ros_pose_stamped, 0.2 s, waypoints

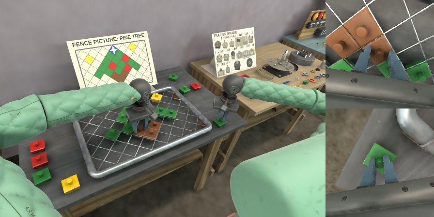R 444 -494 39, 0 0 -100, 83 56 0, 16. L 629 -126 64, 0 0 -100, 21 98 0, 36. Base. Camera 143 245 710, 53 -55 -65, -68 -73 7
right_pose: {position: {x: 0.4445, y: -0.4944, z: 0.0393}, orientation: {x: -0.467, y: -0.885, z: 0.001, w: 0.001}}
right_gripper: {position: 0.0163}
left_pose: {position: {x: 0.6290, y: -0.1257, z: 0.0640}, orientation: {x: -0.108, y: -0.994, z: 0.000, w: 0.000}}
left_gripper: {position: 0.0362}
base: {forward: 0.0000, left: 0.0000, turn_left: 0.000}

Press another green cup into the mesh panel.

right_pose: {position: {x: 0.4460, y: -0.4933, z: 0.0648}, orientation: {x: -0.463, y: -0.886, z: 0.002, w: 0.000}}
right_gripper: {position: 0.0003}
left_pose: {position: {x: 0.6303, y: -0.1211, z: 0.0833}, orientation: {x: -0.112, y: -0.994, z: 0.000, w: 0.000}}
base: {forward: 0.0001, left: 0.0000, turn_left: 0.000}
